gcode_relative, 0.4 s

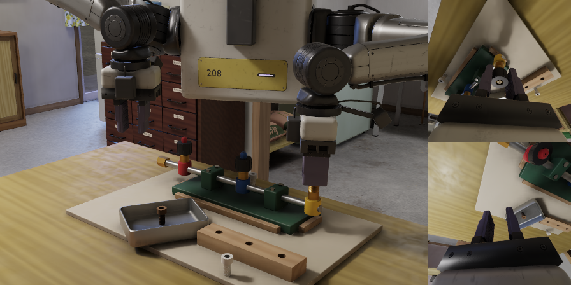R 435 -129 156, 0 0 -100, -12 99 0, 26. L 479 200 105, 0 0 -100, 99 11 0, 27. Base. Camera 1335 248 417, -93 -23 -29, -24 97 0

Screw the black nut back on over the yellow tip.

T2 G91 G1 X-0.1 Y0.2 Z-7.2 A0.1 B0.1 C2.3 S0.0
